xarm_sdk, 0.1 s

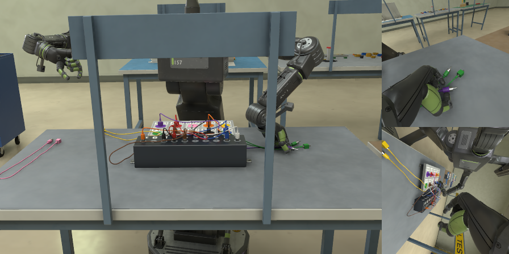R 397 -368 271, 65 57 -51, -65 76 1, 13, tips 15 27 124, 15 66 125, 6 43 74, -10 40 66, -22 39 59. L 305 419 -3, 0 50 -87, 100 0 0, 11, tips 17 -29 107, 17 -66 108, 7 -43 74, -10 -41 63, -22 -39 58. Base. Camera 1688 394 530, -92 -23 -31, -23 97 -2
right.set_servo_cartesian([396.5, -367.6, 270.8, 178.5, 59.5, -140.6])
right.set_gripper_position(114)
right.move_thumb(15.1, 27.1, 124.4)
right.move_index(15.3, 66.4, 125.1)
right.move_middle(6.5, 43.5, 74.4)
right.move_ring(-9.6, 39.9, 66.5)
right.move_little(-21.7, 39.1, 59.2)
left.set_servo_cartesian([304.5, 418.8, -2.6, 179.8, -30.0, 90.0])
left.set_gripper_position(95)
left.move_thumb(17.4, -28.8, 106.7)
left.move_index(17.4, -66.0, 107.6)
left.move_middle(6.6, -43.1, 74.0)
left.move_ring(-9.7, -41.5, 63.4)
left.move_little(-21.8, -39.0, 57.8)
base.move(0.0, 0.0, 0.0)

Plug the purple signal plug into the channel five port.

right.set_servo_cartesian([396.4, -367.6, 270.8, 178.5, 59.5, -140.6])
right.set_gripper_position(113)
right.move_thumb(15.1, 27.4, 124.3)
right.move_index(15.1, 66.1, 125.1)
right.move_middle(6.3, 43.7, 73.9)
right.move_ring(-9.5, 39.9, 66.5)
right.move_little(-21.5, 39.1, 59.3)
left.set_servo_cartesian([304.6, 418.8, -2.6, 179.7, -30.0, 90.0])
left.set_gripper_position(89)
left.move_thumb(17.4, -29.9, 106.8)
left.move_index(16.9, -66.7, 107.8)
left.move_middle(6.6, -43.4, 73.6)
left.move_ring(-9.7, -41.3, 64.8)
left.move_little(-20.8, -39.1, 58.9)
base.move(0.0, 0.1, 0.0)
